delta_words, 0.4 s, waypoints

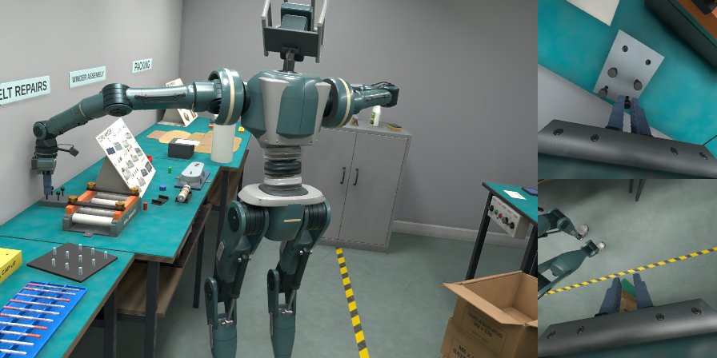R 220 399 1980, 0 100 0, 9 0 100, 22. L -686 591 1481, 0 100 0, 32 0 -95, 12. Base. Camera 644, 4 30 95, 99 -12 0

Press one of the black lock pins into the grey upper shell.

R right 0 L right 9 up 91 away 15 tipaway 0 close 4 B500500500
